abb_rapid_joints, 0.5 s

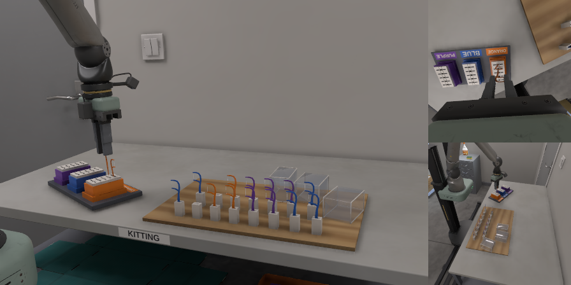R joints 19 13 22 124 -9 44 32, 430 -1 125, -1 -2 -100, -41 -91 2, 19. Torso joints 521. Base. Camera -343 -639 359, 88 41 -23, 41 -91 -5
MoveAbsJ [19.0,13.2,21.7,124.5,-8.7,44.1,32.5], vmax, fine, tool0;
g_MoveTo 18.7;
Set_torso [520.8];
Set_base [0.0,0.0,0.0];

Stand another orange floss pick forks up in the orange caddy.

MoveAbsJ [18.9,13.5,21.6,124.5,-8.8,43.7,32.4], vmax, fine, tool0;
g_MoveTo 16.8;
